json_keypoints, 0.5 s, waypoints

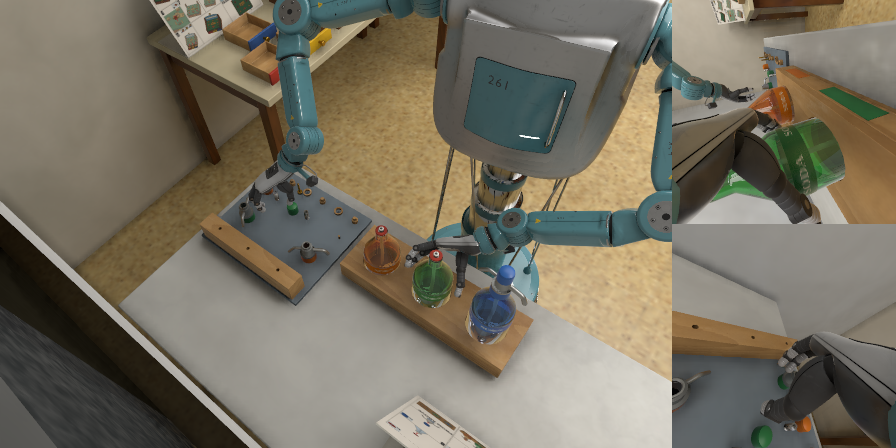R 414 -481 881, 1 -2 -100, 63 -78 2, 57, tips 15 11 124, 23 83 125, 6 83 125. L 416 -33 852, 81 -14 -57, 16 99 0, 96, tips 16 20 119, 21 -113 120, 4 -114 121. Base. Camera 970 132 1896, -46 -35 -82, -50 86 -9
{"right": {"points": [412.6, -479.6, 1001.0, 389.7, -451.5, 880.3, 438.3, -511.4, 881.8], "thumb": [15.1, 10.8, 124.2], "index": [23.5, 82.6, 125.2], "middle": [6.1, 83.3, 125.1]}, "left": {"points": [318.4, -16.5, 920.2, 425.1, 24.5, 851.7, 406.0, -89.9, 851.8], "thumb": [15.5, 19.6, 119.5], "index": [21.4, -112.7, 120.4], "middle": [4.4, -113.6, 121.3]}, "base": [0.0, 0.0, 0.000]}

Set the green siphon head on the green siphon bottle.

{"right": {"points": [420.9, -602.0, 973.6, 402.1, -570.9, 852.8, 441.4, -637.7, 854.3], "thumb": [15.2, 10.1, 124.2], "index": [23.5, 82.4, 125.2], "middle": [6.2, 82.9, 125.1]}, "left": {"points": [319.0, -16.2, 920.3, 425.7, 24.6, 851.7, 406.6, -89.7, 851.9], "thumb": [15.6, 19.5, 119.5], "index": [21.5, -112.8, 120.1], "middle": [4.5, -113.2, 121.5]}, "base": [-0.2, -0.2, 0.000]}
